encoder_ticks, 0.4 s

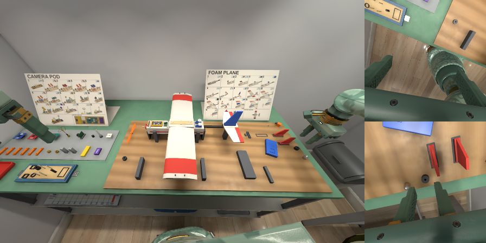R joints 84 83 -93 72 119 -87 -66, 402 -630 104, 1 0 -100, 99 -16 1, 32. L joints 138 74 -109 122 154 -126 93, 365 341 330, 0 0 -100, 0 -100 0, 110. Torso joints 328. Base. Head -8 46. Camera 149 -11 565, 69 -10 -72, -14 -99 0
3003,2989,992,2868,3401,1055,1293,32,3619,2890,803,3440,3804,617,3105,110,328,0,0,2048,1958,2573

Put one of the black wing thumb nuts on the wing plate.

2991,2970,958,2822,3409,1099,1239,32,3620,2890,803,3440,3804,617,3106,110,327,0,0,2048,1958,2574
